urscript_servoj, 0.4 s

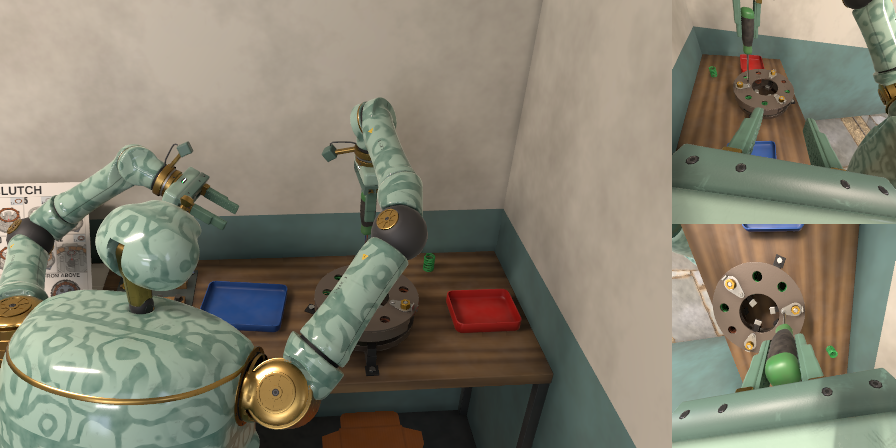R joints 148 28 -118 61 -100 127 -132, 609 -257 274, 0 1 -100, 91 42 1, 29. L joints 100 38 -52 110 -84 71 142, 488 12 286, 1 -91 -42, -100 0 -1, 52. Torso joints 172. Base. Camera -514 -491 991, 81 22 -55, 27 -96 2
servoj([2.5859, 0.4909, -2.0665, 1.0627, -1.7535, 2.2174, -2.3090]) # right
rq_move(188) # right
servoj([1.7444, 0.6717, -0.9126, 1.9173, -1.4683, 1.2421, 2.4864]) # left
rq_move(134) # left
set_torso([0.172])
set_base([0.000, 0.000, 0.0000])

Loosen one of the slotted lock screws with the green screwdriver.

servoj([2.5673, 0.5051, -2.0210, 1.0716, -1.7963, 2.2327, -1.4475]) # right
rq_move(211) # right
set_base([0.000, 0.000, -0.0001])
